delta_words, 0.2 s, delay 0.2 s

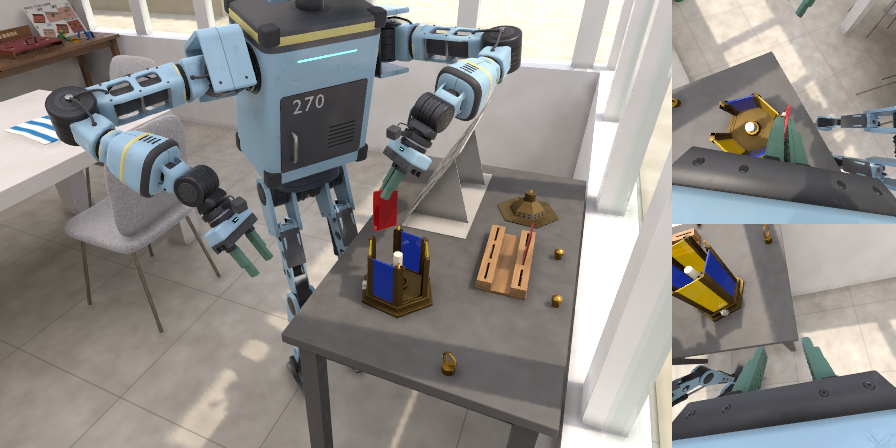R -191 632 818, 54 81 -22, -38 1 -92, 50. L 89 556 969, -52 82 -23, -41 -1 91, 3. Base. Camera 806, -2 55 84, 100 4 0

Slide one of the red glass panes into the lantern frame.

R right 0 L right 1 down 9 away 3 close 3 B500500500
